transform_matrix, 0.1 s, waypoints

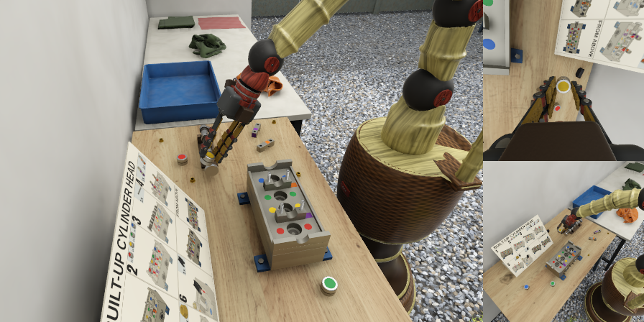R 675 54 165, 49 4 -87, 84 25 49, 33. Base. Camera 722 709 659, -15 -76 -63, -98 18 1
matrix: -0.235 0.838 0.493 0.675 0.968 0.248 0.038 0.054 -0.091 0.487 -0.869 0.165; gripper: 0.033
base: 0.000 0.000 0.000

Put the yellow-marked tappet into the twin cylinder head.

matrix: -0.236 0.849 0.474 0.637 0.967 0.256 0.023 0.094 -0.102 0.463 -0.880 0.181; gripper: 0.000
